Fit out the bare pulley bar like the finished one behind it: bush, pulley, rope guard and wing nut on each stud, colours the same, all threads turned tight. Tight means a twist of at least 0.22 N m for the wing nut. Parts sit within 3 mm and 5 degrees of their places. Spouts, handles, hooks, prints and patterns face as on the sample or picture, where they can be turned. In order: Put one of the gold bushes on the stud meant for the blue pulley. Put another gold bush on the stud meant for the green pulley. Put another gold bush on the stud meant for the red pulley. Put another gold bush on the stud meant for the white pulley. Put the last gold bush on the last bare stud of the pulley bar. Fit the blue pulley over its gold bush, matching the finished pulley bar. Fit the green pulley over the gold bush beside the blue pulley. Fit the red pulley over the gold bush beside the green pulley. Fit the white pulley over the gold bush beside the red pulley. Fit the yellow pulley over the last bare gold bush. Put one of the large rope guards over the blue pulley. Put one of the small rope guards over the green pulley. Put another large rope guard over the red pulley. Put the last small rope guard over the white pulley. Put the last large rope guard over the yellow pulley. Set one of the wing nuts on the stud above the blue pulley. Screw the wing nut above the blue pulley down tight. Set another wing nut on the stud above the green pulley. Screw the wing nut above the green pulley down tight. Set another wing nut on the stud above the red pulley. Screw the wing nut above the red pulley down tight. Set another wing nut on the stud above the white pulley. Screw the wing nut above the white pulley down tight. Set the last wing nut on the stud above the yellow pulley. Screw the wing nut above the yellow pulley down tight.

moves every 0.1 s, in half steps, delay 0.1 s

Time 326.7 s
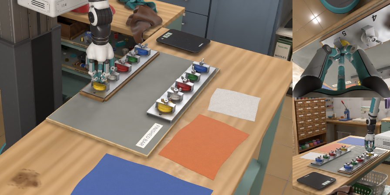C532 R470733652500600500587500451011t500489644i512494645m510513647r492512646l490496645e446578687

R500498504500608500500i477513481m481474477r518477479l525507480
R500498502500582500500t500508496i489507493m490487491r509488492l513504492
R500498500500538500500t500499500i500500501m500500501r501500500l501500500
R500498500500510500500i501500500m500501500r500501500l499500500
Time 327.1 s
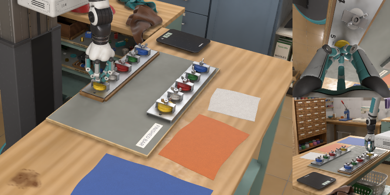C532 R470733653500600500539500408012t500489644i512494645m510513647r492512646l490496645e446578687

Rr500501499
R498500500t500500499i501501499m500501499r500500499l500500499
Rt500499499i502501499r499501499l499500499
Rt500495500i506500500m503504500r497504500l494499500
Rt500490501i512499500m505508499r494508500l487497500
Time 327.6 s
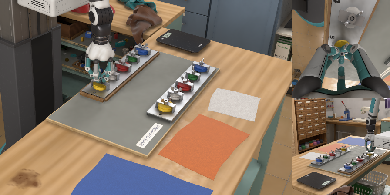C532 R470733653500600500537500407017t500486644i514492645m511515647r490514646l487495645e446578687

Rt500486502i517498501m506510499r493509500l484496501
Rt500485502i521498501m506510500r492510501l485496501
Rt500489501i520498500m505507500r494508500l490497501
Rt500493501i507499501r496505501l494498501
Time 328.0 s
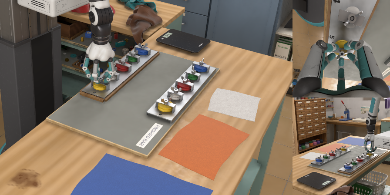C532 R470733653500600500537500407043t500471646i531490646m517525646r483524646l472491646e446578687

Ri499499501
Rt500498500i495500501m501501500
R500498500500482500500t500496500i499499500m503504500r497504500l496498500
R502496500500454500500t500492500i505498500m505506500r495506500l493497500
